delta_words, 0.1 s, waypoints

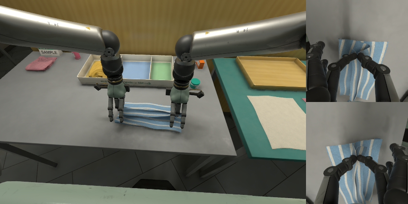R 111 508 333, 0 98 -21, -11 -21 -97, 0, tips 0 -9 145, 23 78 145, 0 7 147, -23 77 145. L -154 507 362, -1 98 -20, 10 20 98, 0, tips 0 9 145, 23 -77 146, 0 -6 147, -23 -78 145. Base. Head 3 52. Camera 559, 0 79 61, 100 0 0

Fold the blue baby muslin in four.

R up 10 near 10t500526485i500500500m500464475r500500500 L up 10 near 10 open 1t500473485i500499500m500539473r500500500 B500500500 E503499
